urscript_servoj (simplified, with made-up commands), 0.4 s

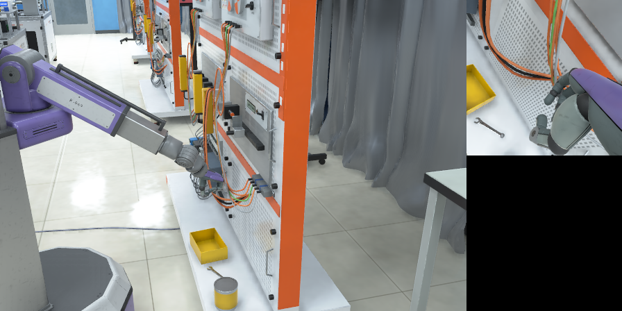R joints 54 59 133 41 -35 -67, 470 -441 545, 0 0 -100, 96 -27 0, 5, tips 18 30 104, 18 65 105, 6 36 87, -9 31 79, -18 32 70. Torso joints 563. Camera -815 -1416 1356, 77 52 -37, 56 -83 -1
servoj([0.9422, 1.0247, 0.133, 0.7105, -0.6049, -1.1744])
rq_move(242)
set_thumb([0.018, 0.030, 0.104])
set_index([0.018, 0.065, 0.105])
set_middle([0.006, 0.036, 0.087])
set_ring([-0.009, 0.031, 0.079])
set_little([-0.018, 0.032, 0.070])
set_torso([0.563])

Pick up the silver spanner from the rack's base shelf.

servoj([0.9420, 1.0299, 0.130, 0.7065, -0.6081, -1.1692])
rq_move(241)
set_thumb([0.017, 0.030, 0.104])
set_index([0.017, 0.065, 0.105])
set_middle([0.006, 0.037, 0.087])
set_ring([-0.009, 0.031, 0.078])
set_little([-0.018, 0.033, 0.070])
set_torso([0.520])
